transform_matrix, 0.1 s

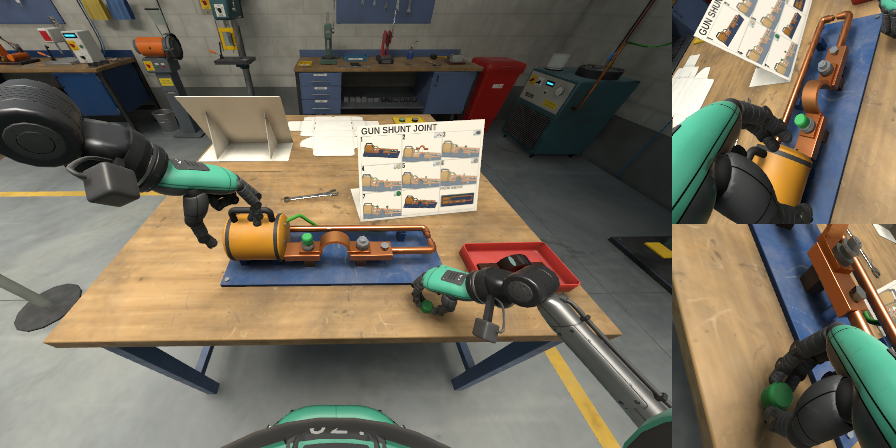R 343 -213 16, -1 0 -100, 71 71 -1, 19, tips 15 28 124, 24 62 125, 6 63 125, -10 40 63, -21 39 56. L 365 172 251, -1 0 -100, -72 70 0, 60, tips 15 -9 124, 24 -84 126, 6 -84 125, -10 -40 66, -21 -39 60. Base. Head 0 42. Camera 103 0 520, 71 0 -70, 0 -100 0
right matrix: -0.707 0.707 -0.012 0.343 0.707 0.707 0.001 -0.213 0.009 -0.008 -1.000 0.016; gripper: 0.019; thumb: 0.015 0.028 0.124; index: 0.024 0.062 0.125; middle: 0.006 0.063 0.125; ring: -0.010 0.040 0.063; little: -0.021 0.039 0.056
left matrix: -0.698 -0.716 -0.009 0.365 -0.716 0.698 -0.004 0.172 0.009 0.003 -1.000 0.251; gripper: 0.060; thumb: 0.015 -0.009 0.124; index: 0.024 -0.084 0.126; middle: 0.006 -0.084 0.125; ring: -0.010 -0.040 0.066; little: -0.021 -0.039 0.060
base: 0.000 0.000 0.000
head: 0.001 0.734

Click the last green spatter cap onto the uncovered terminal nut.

right matrix: -0.707 0.707 -0.012 0.358 0.707 0.707 0.001 -0.197 0.010 -0.008 -1.000 0.049; gripper: 0.004; thumb: 0.017 0.049 0.118; index: 0.022 0.051 0.122; middle: 0.006 0.054 0.121; ring: -0.010 0.040 0.060; little: -0.021 0.039 0.054
left gripper: 0.061; little: -0.021 -0.039 0.059
